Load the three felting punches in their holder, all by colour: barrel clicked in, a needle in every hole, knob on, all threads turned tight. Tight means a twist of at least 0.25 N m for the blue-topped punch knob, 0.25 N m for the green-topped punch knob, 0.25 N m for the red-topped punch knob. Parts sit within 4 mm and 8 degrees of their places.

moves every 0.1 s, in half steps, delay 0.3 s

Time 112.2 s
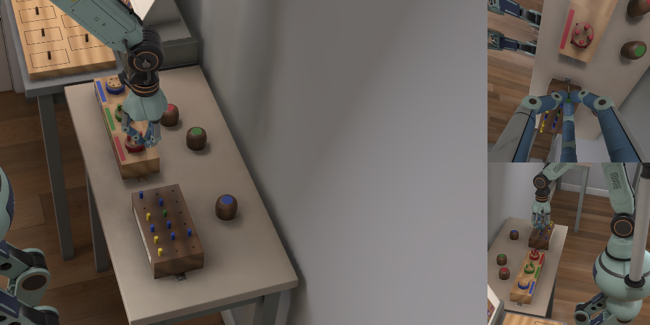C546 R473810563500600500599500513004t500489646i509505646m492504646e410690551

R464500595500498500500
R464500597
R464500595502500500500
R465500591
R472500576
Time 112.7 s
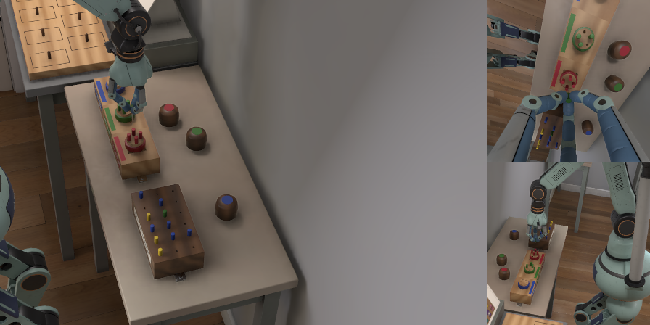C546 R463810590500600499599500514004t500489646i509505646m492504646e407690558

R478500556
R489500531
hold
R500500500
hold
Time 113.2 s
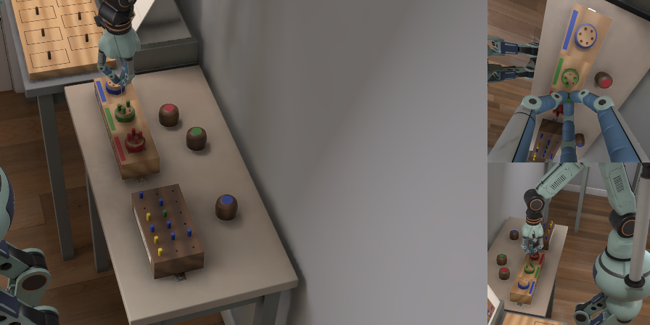C546 R454810612500600500599500513004t500489646i509505646m492504646e407691565

R500502500
R502512500
R502524500
R500530500
R500530500
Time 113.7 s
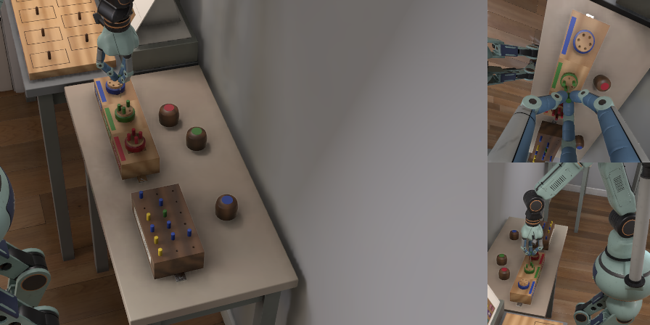C546 R454810613500600500599500514004t500489646i509505646m492504646e407692566

R500530500
R500528500
R500522500
R500520500
R498526500
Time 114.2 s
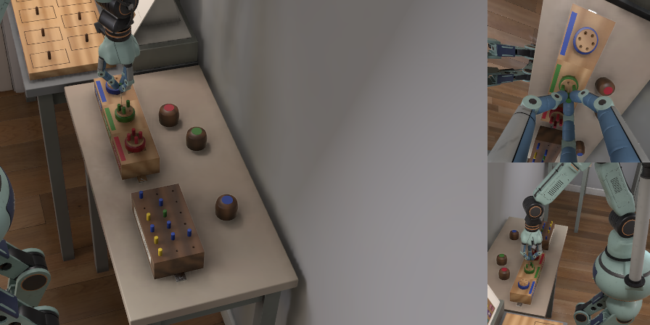C546 R454818613500600500599500514004t500489646i509505646m492504646e411694569

R500532500
R500528500
R500518500
R500510500
hold
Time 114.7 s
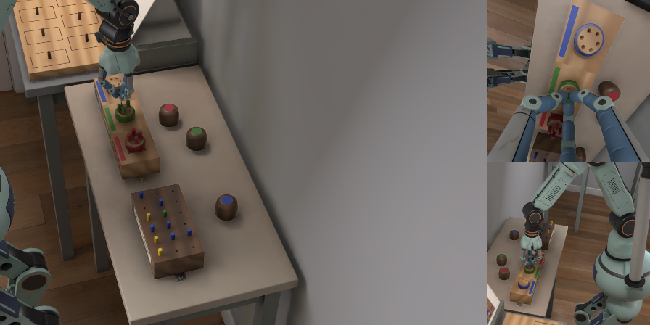C546 R454825613500600500599500513004t500489646i509505646m492504646e414697572

hold
hold
Rt500504499i494496497m505497497
Rt500501500i499500500m501500500
Rt500498500i502501500m498501500
Rt500496500i504502500m497502500
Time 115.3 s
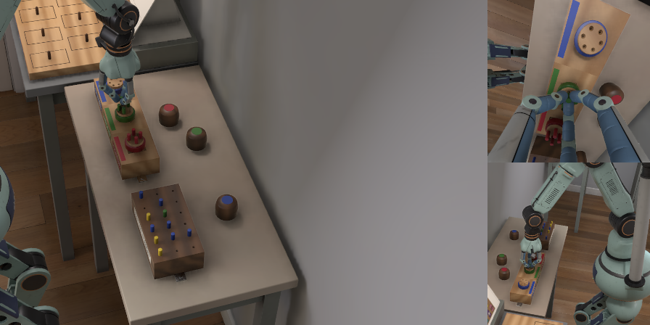C546 R454828613500600500599500513004t500489646i509505646m492504646e416698574

Rt500496499
Rt500498500m498501500
Ri502501500m498502500
Rm498501500
R500492500t500499500m498501500
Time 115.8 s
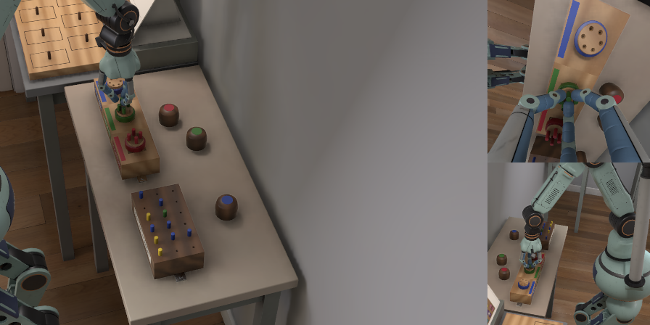C546 R454828613500600500599500513011t500486646i512507647m489506647e416698574

R500476500
R506474481500498500500
R522486446
R533498415500496500500
R540500404500496500500
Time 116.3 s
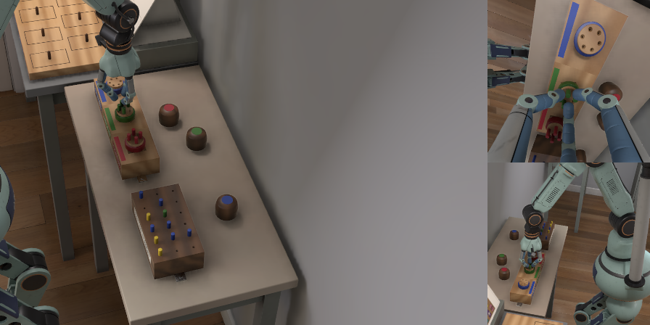C546 R454825613500600500599500514015t500484646i514508647m486508647e414697572

R541500398500496500500
R541500396498496500500
R539500397498496500500
R541500398498496500500
R541500396498496500500
